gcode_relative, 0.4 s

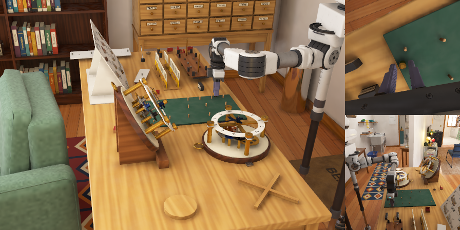R 598 -223 32, 0 0 -100, 11 99 0, 25. Base. Camera 1061 1469 848, -14 -87 -48, -99 14 2

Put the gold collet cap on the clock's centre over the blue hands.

G91 G1 X-0.1 Y0.0 Z-6.1 A0.0 B0.0 C0.0 S0.0
